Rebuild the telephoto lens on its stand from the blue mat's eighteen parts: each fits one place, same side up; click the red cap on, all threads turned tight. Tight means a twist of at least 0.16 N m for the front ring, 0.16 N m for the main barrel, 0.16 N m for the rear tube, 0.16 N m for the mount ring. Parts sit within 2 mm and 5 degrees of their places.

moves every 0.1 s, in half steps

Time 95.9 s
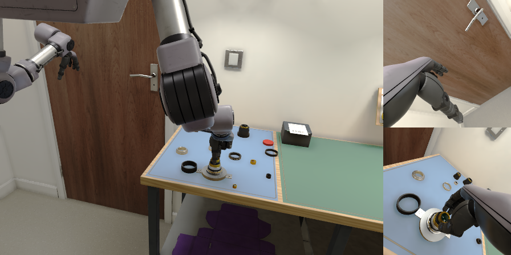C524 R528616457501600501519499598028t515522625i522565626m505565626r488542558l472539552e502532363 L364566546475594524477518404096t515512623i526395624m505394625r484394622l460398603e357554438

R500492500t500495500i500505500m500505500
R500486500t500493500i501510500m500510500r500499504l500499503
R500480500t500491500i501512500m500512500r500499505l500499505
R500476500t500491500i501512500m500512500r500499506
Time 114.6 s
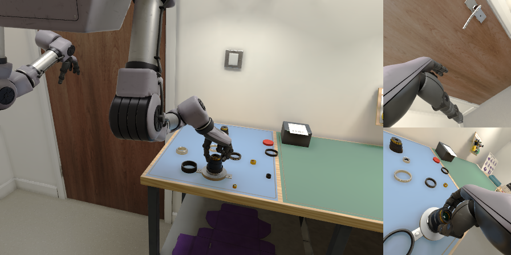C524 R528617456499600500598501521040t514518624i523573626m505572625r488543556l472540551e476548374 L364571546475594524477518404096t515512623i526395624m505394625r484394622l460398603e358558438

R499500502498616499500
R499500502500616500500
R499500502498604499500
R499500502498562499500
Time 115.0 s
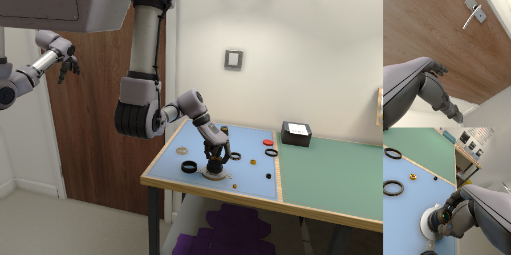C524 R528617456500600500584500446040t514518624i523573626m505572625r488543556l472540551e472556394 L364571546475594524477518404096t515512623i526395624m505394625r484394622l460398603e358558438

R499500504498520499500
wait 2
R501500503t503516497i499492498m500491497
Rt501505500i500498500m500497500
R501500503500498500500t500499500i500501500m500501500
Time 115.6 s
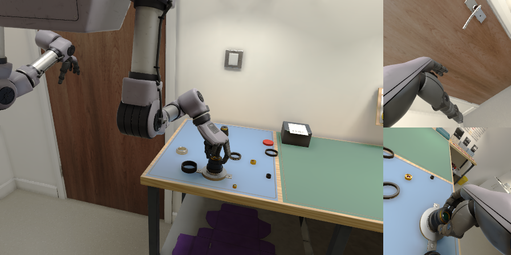C524 R528617456500600500582500443040t514518624i523573626m505572626r488543556l472540551e473557397 L364571546475594524477518404096t515512623i526395624m505394625r484394622l460398603e357558438

R501500503500490500500
R499500502502452501500i500501500m500501500
R499500502502412501500t500499500i500501500m500501500
R498500499500394500500t500497500i500503500m500502500
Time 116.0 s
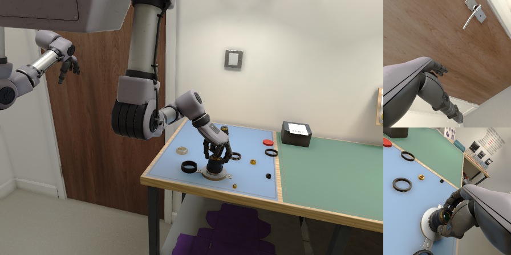C524 R528617457500600500597500475044t514516624i523575626m505575626r488543556l472540551e471554389 L364571546475594524477518404096t515512623i526395624m505394625r484394622l460398603e357558438

R498500499500388500500t500494500i501507500m500507499r500499503l500499503
R498500499500386500500t501496500m500507499r500499505l501498505
R499500497502384501500t501499500i500504500m500504500r500499505l501498506
R498498499502386501500r500499506l500499505
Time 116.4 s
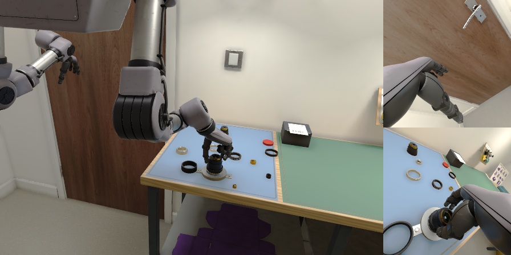C524 R528617457500600499582501557055t514511624i524581626m505582625r488541560l473538555e481545370 L364571546475594523477518404096t515512623i526395624m505394625r484394622l460398603e357558438

R498498499502390501500m500499500r500499505
R500498500502392501500r500499504l500500502
R501498498501396503500i500499500
R501498498501400503500
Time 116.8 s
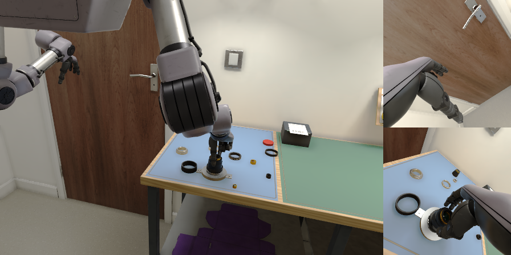C524 R528617456501600499515501599054t515512624i524581626m505581625r489540566l473538559e505534362 L364571546475594523477518404096t515512623i526395624m505394625r484394622l460398603e357558438

R500498500501406503500
R500500500499404502500
R501500498499402502500
R499498497499398504500
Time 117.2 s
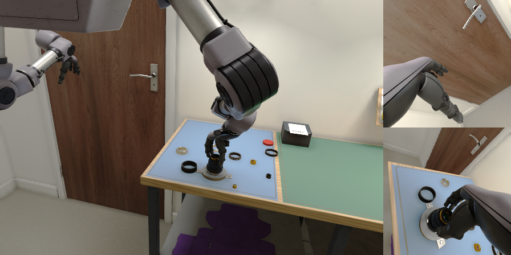C524 R528617456501600500446501584054t515512624i524581626m505581625r489540566l473538559e529525370 L364571546475594524477518404096t515512623i526395624m505394625r484394622l460398603e358558438

R498496499499390504500
R499496502499388502500
R500498500499388502500
R501500498497398503500
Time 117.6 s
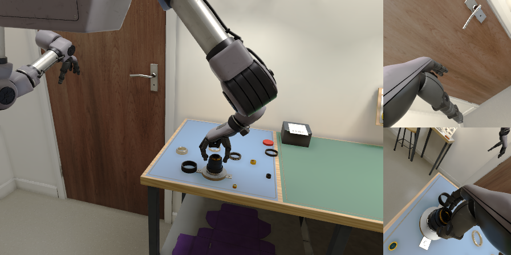C524 R528617456501600501401501515054t515512624i524581626m505581625r489540566l473538559e531535385 L364571546475594524477518404096t515512623i526395624m505394625r484394622l460398603e358558438

R500500500497440503500
R500498500497478501500
hold
hold
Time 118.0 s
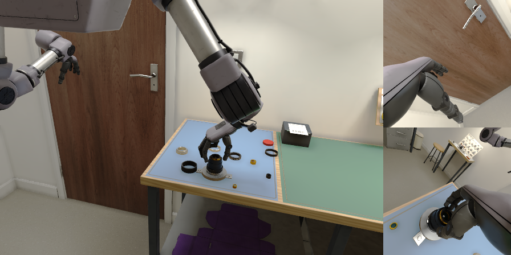C524 R528616456500600500401500488054t515512624i524581626m505581625r489540566l473538559e528541391 L364571546475594524477518404096t515512623i526395624m505394625r484394622l460398603e358558438

Rt500502500i500498500m500498500
R500502500498502499500t500505500i500495500m500495500
Ri499495500m500495500
R500500500500502500500t500505500i499494500m500495500
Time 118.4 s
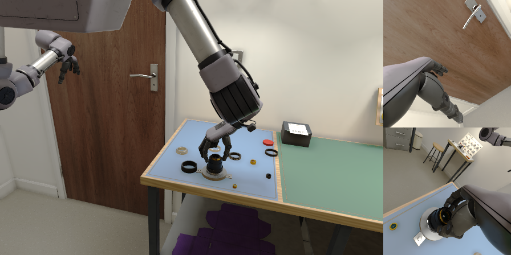C524 R528617456500600500401500489046t515516624i523577626m505577625r489540566l473538559e527541391 L364571546475594524477518404096t515512623i526395624m505394625r484394622l460398603e357558438

Rt500499500i499494499m500495500
R498500499500502500500t500499500i499493499m500495500
Ri500499500m500498500
R502500501500502500500t501510499i500497499m500498499r500500499
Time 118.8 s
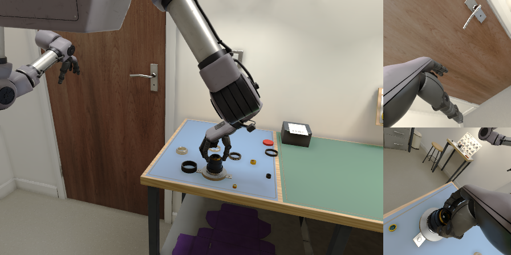C524 R527617456500600500400500490043t514514625i523572626m505572625r489540566l473538559e527541391 L364571546475594524477518404096t515512623i526395624m505394625r484394622l460398603e357558438

Rt502519497i500493499m500496498r500500497l500500498
R500500500500510500500t502524495i499489497m500491497
R500500500500546500500r500500497l500500498
R500500500500584500500t502522495i499487497m500490497r500500497l500500498
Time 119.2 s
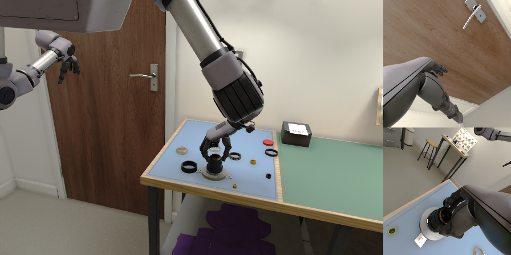C524 R528617456500600499400500506040t514518624i523573625m505572625r489540563l473538557e530538388 L364571546475594524477518404096t515512623i526395624m505394625r484394622l460398603e357558438

R500500500500604500500l500500498
R500500500501610498500r500500497l500500498
R500500500503608499500
R500500500503606499500i499488498r500501497l500501498
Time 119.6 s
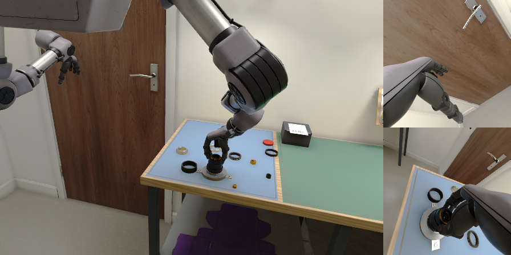C524 R528617456500600499435501576040t514518624i523573625m505572625r489540559l473538555e533525373 L364571546475594524477518404096t515512623i526395624m505394625r484394622l460398603e357558438

R498500499503602499500
R497500501503598499500
R499500502501594498500t503522495r500501499l500501498
R499500502501594498500
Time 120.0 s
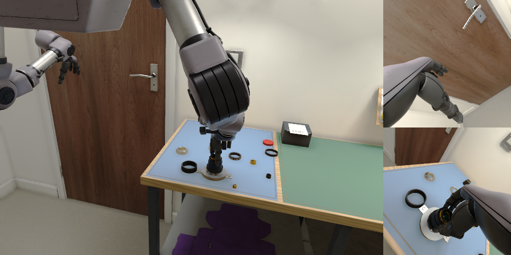C524 R528617456499600499503501600040t513518624i523573625m505572625r488541557l473539553e511532362 L364571546475594524477518404096t515512623i526395624m505394625r484394622l460398603e357558438

R499500502501600498500
R499500502499606497500t504523495r500501499l500501499
R499500502499612497500
R499500502501614498500
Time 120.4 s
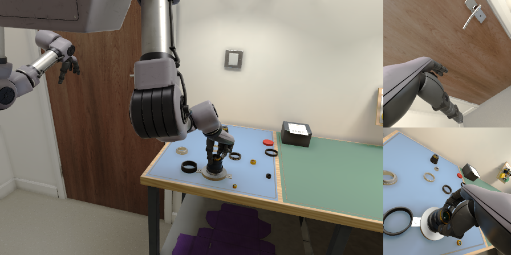C524 R528617456499600500574501568040t514518624i523573626m505573625r488543556l472540551e485543367 L364571546475594524477518404096t515512623i526395624m505394625r484394622l460398603e357558438

R499500502499614497500
R499500502498612499500
R499500502498614499500
R499500502498612499500
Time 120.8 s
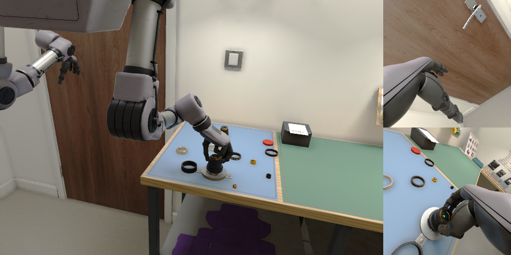C524 R528617456499600501599501488040t514518624i523573626m505572625r488543556l472541551e472553385 L364571546475594524477518404096t515512623i526395624m505394625r484394622l460398603e358558438

R499500502498602499500
R501498503498560499500
hold
hold
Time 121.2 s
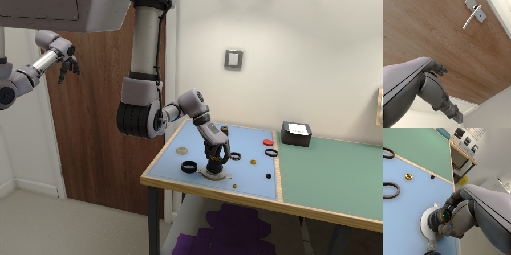C524 R528617456500600500583500444040t514518624i523573626m505573625r488543556l472541551e473557397 L364571546475594524477518404096t515512623i526395624m505394625r484394622l460398603e358558438

Rt505522495
Rt504516497i499491498m500493498
Rt501505500i500497500m500498500
Rt499500500i500501500m500501500
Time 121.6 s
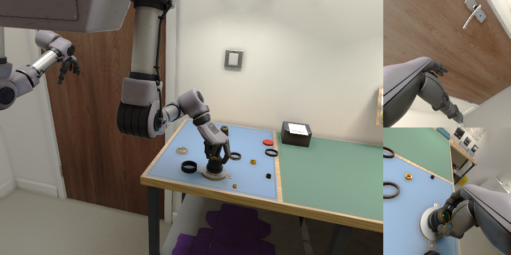C524 R528617456500600500583500444041t514517624i523573626m505573625r488543556l472541551e473557397 L364571546475594524477518404096t515512623i526395624m505394625r484394622l460398603e357558438

Rt499499500
R499500502500488500500i500501500m500501500
R499500502500448500500t501499500i500501500m500501500
R500500500500410500500t501497500i500503500m500503500
